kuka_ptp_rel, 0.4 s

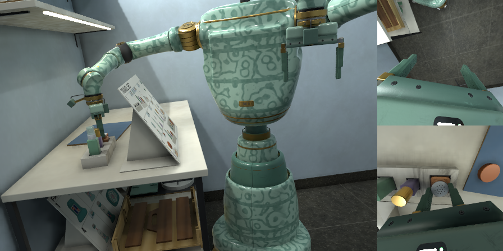R joints 72 79 -81 91 -121 89 31, 427 -514 70, -1 0 -100, -71 -70 1, 39. L joints 114 51 -97 107 137 -112 92, 467 245 256, 0 0 -100, 0 100 0, 110. Torso joints 315. Base. Camera 1255 269 369, -87 -42 -28, -40 91 -11

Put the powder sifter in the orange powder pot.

R: PTP_REL {A1 0.16, A2 0.12, A3 0.07, A4 0.07, A5 -0.01, A6 0.26, A7 -0.63}
R: GRIP(50.4)
L: PTP_REL {A1 0.03, A2 0.06, A3 0.00, A4 0.09, A5 0.00, A6 0.01, A7 0.03}
